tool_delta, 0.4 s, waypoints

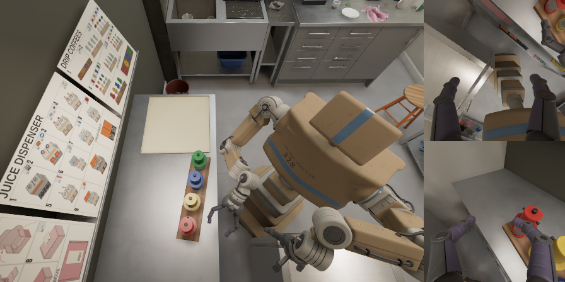R 29 904 70, -51 52 -69, -81 0 59, 70, tips 0 -43 146, 0 43 147. L 241 776 -8, 0 100 0, -62 0 79, 126, tips 0 75 146, 0 -74 147. Base. Camera 1134, 0 89 46, 100 0 0

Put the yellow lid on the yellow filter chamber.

R494442507504503499499t500500501i500500500 L500499500 B500500500
